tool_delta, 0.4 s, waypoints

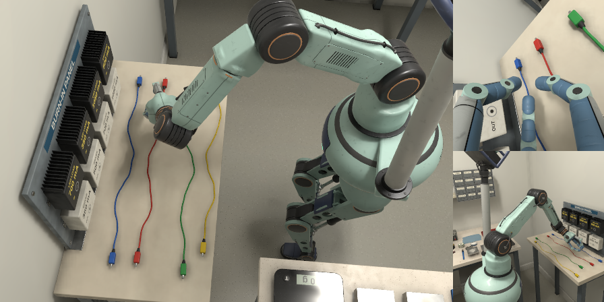R -156 1065 790, -26 56 79, 17 83 -53, 22, tips 0 -19 146, 16 9 147, -16 9 147. Base. Camera 1147, 3 86 50, 100 -4 0

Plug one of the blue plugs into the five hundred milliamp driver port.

R485483515500500500501t500499500i500500500m500500500 B500500500
